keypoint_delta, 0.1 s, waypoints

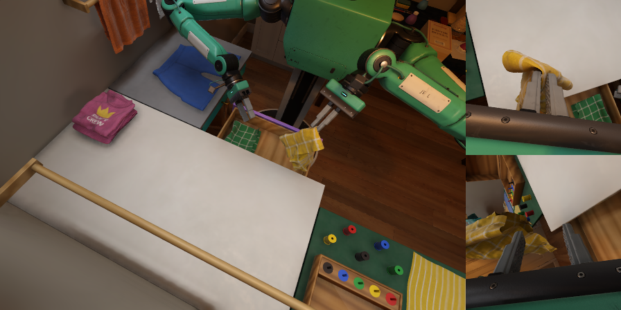R 122 703 566, 44 47 -77, -24 88 40, 50. L 294 537 414, -50 75 -42, -63 1 77, 8. Base. Camera 1664, 8 87 49, 100 -9 0

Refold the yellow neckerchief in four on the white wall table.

R499502496500500500500500501 L498502495503501498498501505 B543504499
